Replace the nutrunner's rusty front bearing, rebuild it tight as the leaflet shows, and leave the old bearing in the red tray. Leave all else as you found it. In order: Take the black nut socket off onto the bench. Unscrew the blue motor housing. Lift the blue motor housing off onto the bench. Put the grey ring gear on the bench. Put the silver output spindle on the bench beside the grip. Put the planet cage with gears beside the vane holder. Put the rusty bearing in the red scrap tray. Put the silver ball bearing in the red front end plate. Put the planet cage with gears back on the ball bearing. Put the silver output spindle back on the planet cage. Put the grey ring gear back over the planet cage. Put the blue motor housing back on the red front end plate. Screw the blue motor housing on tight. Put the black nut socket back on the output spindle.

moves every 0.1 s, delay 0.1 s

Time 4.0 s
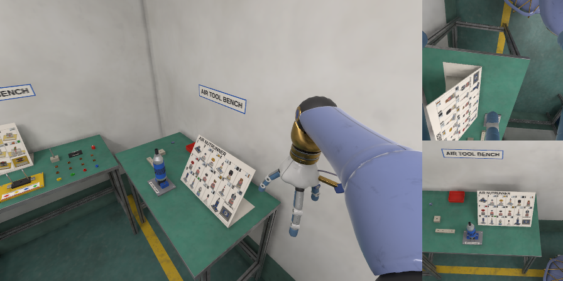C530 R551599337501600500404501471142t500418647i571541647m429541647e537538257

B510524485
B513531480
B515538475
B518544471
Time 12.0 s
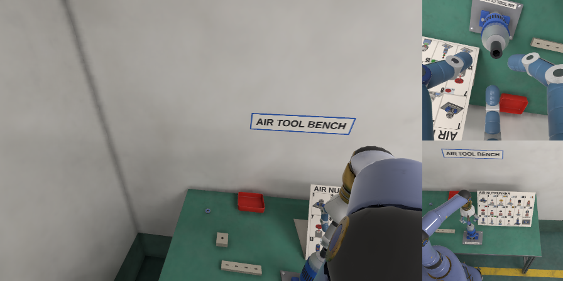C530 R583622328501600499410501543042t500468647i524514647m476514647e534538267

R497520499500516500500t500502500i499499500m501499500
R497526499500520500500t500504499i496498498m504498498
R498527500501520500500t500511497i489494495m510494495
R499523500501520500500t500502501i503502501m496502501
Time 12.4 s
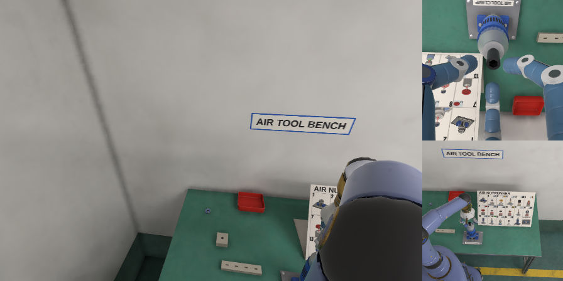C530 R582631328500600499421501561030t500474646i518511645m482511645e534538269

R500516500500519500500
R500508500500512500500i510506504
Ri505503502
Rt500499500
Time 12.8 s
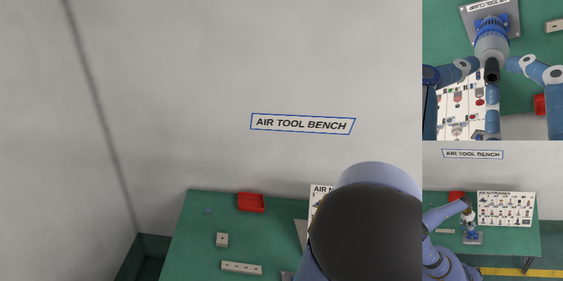C530 R581637328500600499436501577034t500475647i522513647m478512646e534538273

hold
Rt500504500i497498500m502499501
R500500498t500505500i495497500m504498500
R500500497t500505500
R500500497t500506500i495497500m505497500
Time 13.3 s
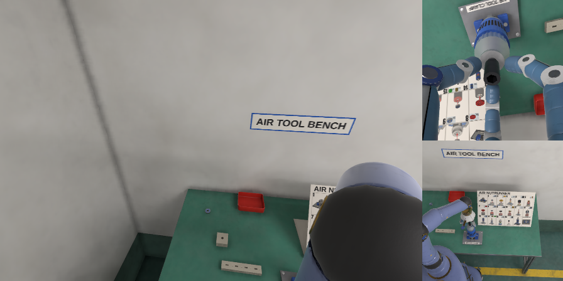C530 R581637328500600499436500577031t500477647i521512647m479512647e534538273

Rt500505500i495497500m505497500
Rt500505500i495497500
Rt500505500i495497500m505497500
Rt500505500i494497500m505497500
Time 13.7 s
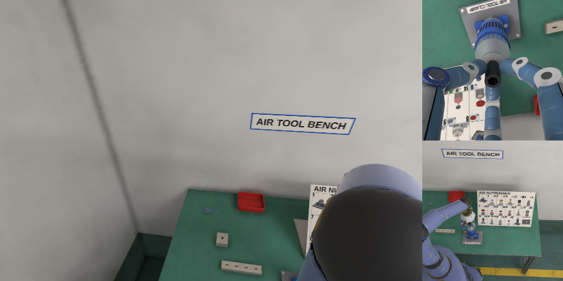C530 R581637327500600499436500577017t500484647i514509647m485509647e534538272

R500500501t500501500i498499499m505497500
R500500501500499500500t500505497i492495495m507496496
Rt500514492i482489488m517490489
Rt500522487i473485480m525486481
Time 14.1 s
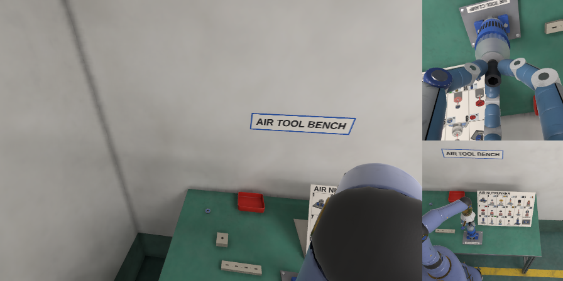C530 R581637327500600499435500576013t500486647i513507647m487507647e534538272

R500499500t500523487i472484479m526485480
R500496500t500522487
R500493501
R501491501
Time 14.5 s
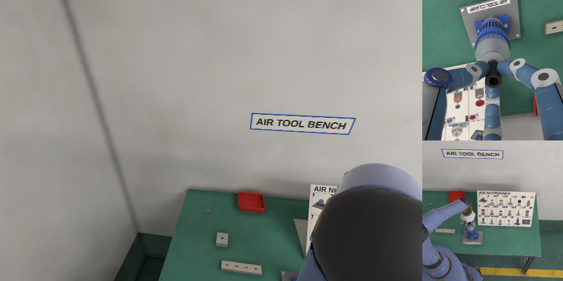C530 R581636327500600499435501576011t500487646i512507647m488507646e534538272

R501489501
R500485500
R500484500
R500490500
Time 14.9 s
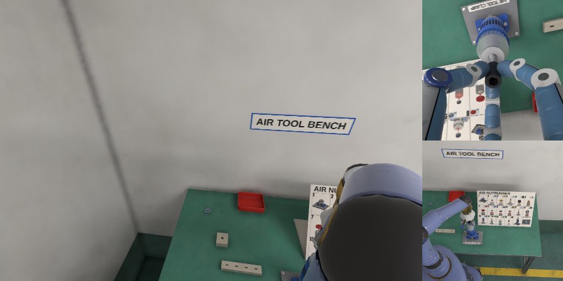C530 R581632327500600500435500576011t500487646i512507647m488507646e534538270

R500496500
hold
hold
R511492497500506500500t500518489i476485482m523487483
R524485493500513500500t500515492i480487486m519489487
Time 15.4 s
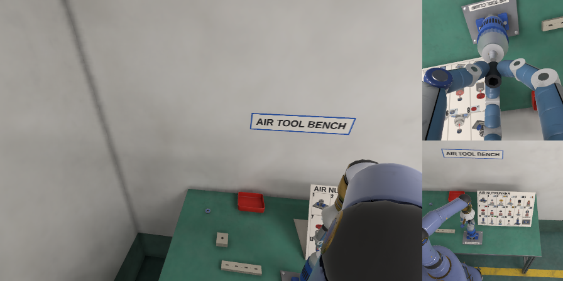C530 R581630327500600499435500576011t500487646i512507647m488507646e534538268

R539486488500518500500t500512494i483489489m516491490
R549495486500519500500t500511495i485490491m513492492
R554507487499520499500t500509496i487491493m512493493
R553518488499520499500t500509496i488492493m511494494
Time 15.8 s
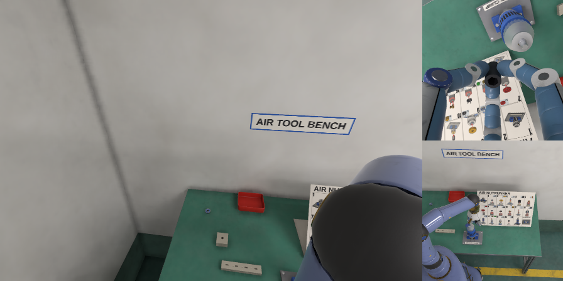C530 R596625323499600500454500589012t500487646i512507647m488507646e535538276

R544532490500520499500t500508496i489493494m510495494
R534544491500520499500m509495495
R522552495500520499500t500507496i490493494
R514556498500520499500t500507497i490494495m509496496
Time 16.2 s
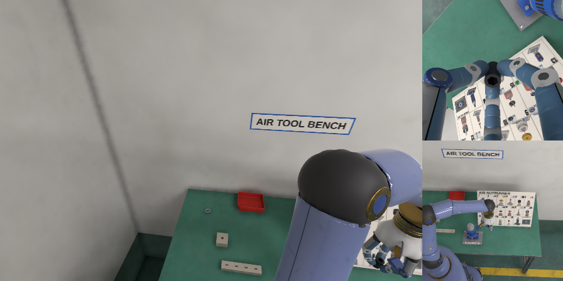C530 R614638319499600499481501598012t500486647i513507647m487507646e542545298

R509557498500520499500i491494495e520523532
R507558498501521499500m508496496e520525531
R505559498501521499500
R504558499500520499500
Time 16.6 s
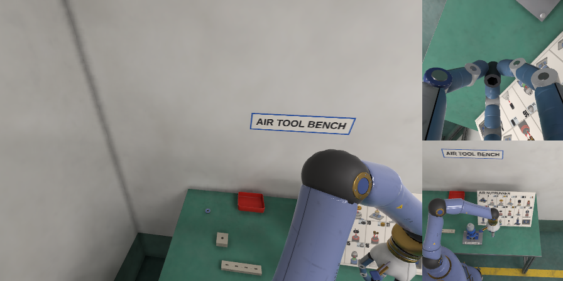C530 R619661318499600499510501599013t500486647i513507647m487507646e552554312

R502554499500520499500
R500549499500520499500
R499538498500520499500
R498527499501519499500
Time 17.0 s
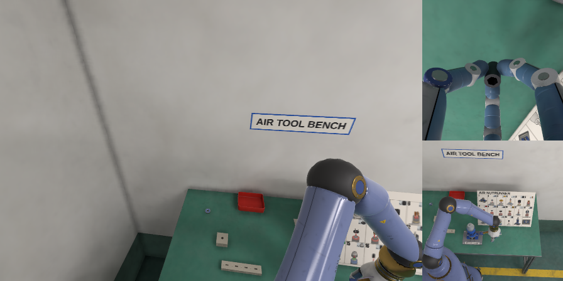C530 R621684317499600499538501592013t500486647i513507647m487507646e561566321

R498516500501512499500
R499508499500505500500
R499503499500501500500
hold
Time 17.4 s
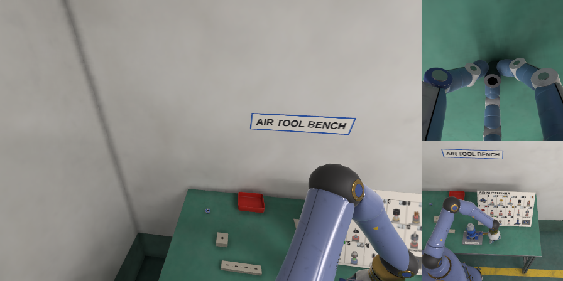C530 R621692317499600499554501584013t500486647i513507647m487507646e564571324

R500500500
R500500500
Rt500505498i493496497m506497497
Rt500502499i498499499m502499499
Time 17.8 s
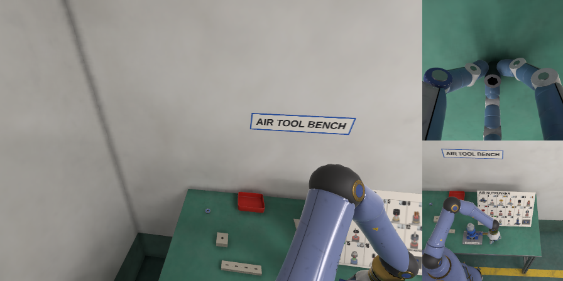C530 R621692317500600499554501584013t500486647i513507647m487507646e564571324

R499499500t500499500i501500500m499500500
Rt500499500i501500500m499501500
R499498499t500498500i501501500m498501500
R499490499500502500500t500498500i502501500m498501500
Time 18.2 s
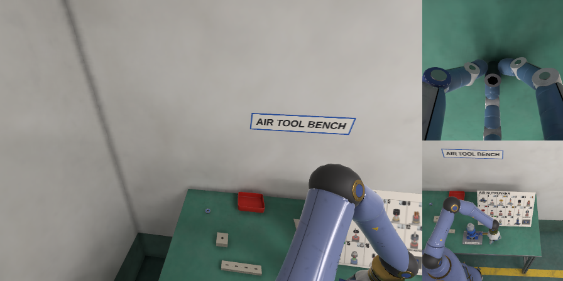C530 R620692317500600500554501584016t500485647i514508647m486508647e564570324

R499481500500505500500t500494500i505503500m496503500e489493500
R500475500500511500500t500489500i509505499m491505500e485492501
R500473501500517500500t500485500i512507500m487508500
R500472501500519500500t500483500i515509500m485509500
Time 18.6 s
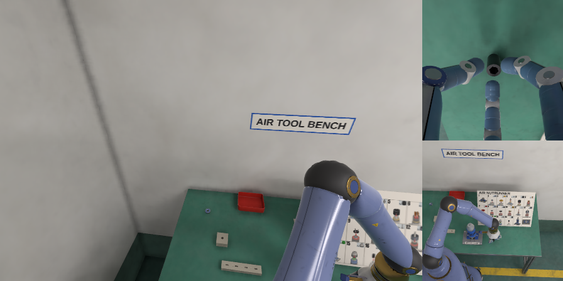C530 R620685317500600500561500579026t500478647i519510647m482511647e560568323

R500470501500519500500t500483500i516509500m484509500
R499469501500519501500
R499468501500519501500i507504499
R498468500500519500500
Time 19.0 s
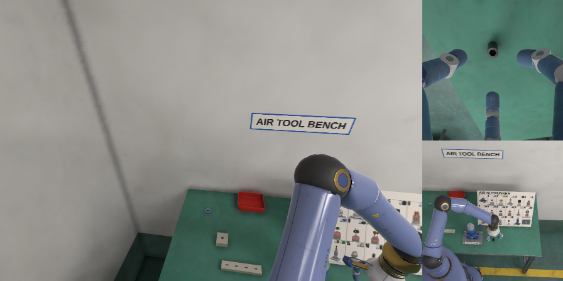C530 R620673317500600500580500560066t500458647i535520647m465520647e553563322

R498467499499519500500e483493499
R496467500499519501500e483494500
R495468501500519501500e484494499
R496469501500519500500
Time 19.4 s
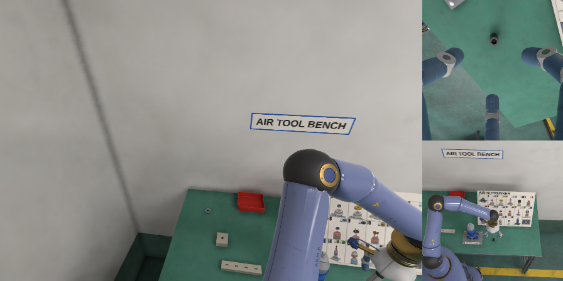C530 R619659317500600500594501535071t500456647i538522646m462522647e546559321

R496469501500519500500
R495469502500520501500
R493470503500519501500
R491470503499519500500
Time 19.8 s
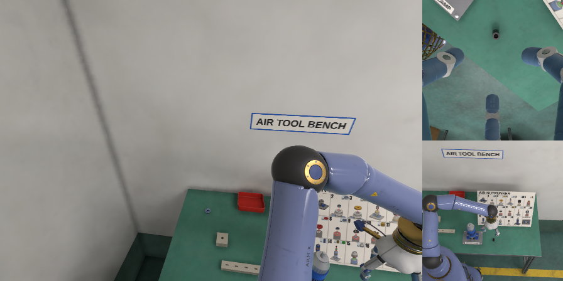C530 R617646318500600501600500508072t500456647i538522646m462522647e540557320

R489470504499519500500e482498501
R485472504500519501500e481499502
R482475505500519501500e479500502
R479478506500519501500e476501502
